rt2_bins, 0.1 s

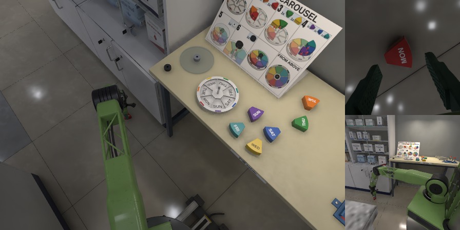R 1004 -8 65, 0 0 -100, -100 1 0, 66. Base. Camera 146 -162 1596, 43 -10 -90, -30 -95 -3

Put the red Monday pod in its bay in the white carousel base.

0 130 128 120 128 128 128 93 128 128 128
